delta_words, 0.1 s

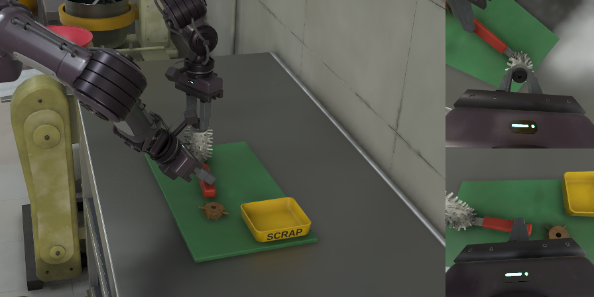R -6 825 1406, 67 68 31, 42 1 -91, 0. L -35 760 1551, 0 100 0, -71 0 70, 30. Base. Camera 872, 1 47 88, 100 -3 0

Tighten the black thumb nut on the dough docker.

R left 3 down 13 near 3 tipnear 1 tipleft 1 L right 2 away 1 cw 3 close 30 B500500500
